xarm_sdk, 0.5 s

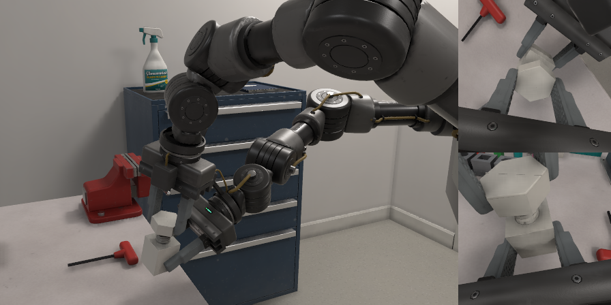R 631 322 69, 55 74 -39, 83 -48 27, 43. L 614 334 142, 26 -8 -96, -95 14 -27, 43. Camera 298 928 435, 32 -91 -26, -94 -33 0
right.set_servo_cartesian([630.7, 321.6, 69.0, 145.9, -61.5, 90.8])
right.set_gripper_position(335)
left.set_servo_cartesian([614.4, 333.8, 142.0, -164.2, -2.2, -98.9])
left.set_gripper_position(334)

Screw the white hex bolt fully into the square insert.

right.set_servo_cartesian([630.5, 321.0, 69.6, 145.9, -61.5, 90.8])
right.set_gripper_position(259)
left.set_servo_cartesian([614.3, 333.4, 142.2, -164.3, -2.2, -98.5])
left.set_gripper_position(420)
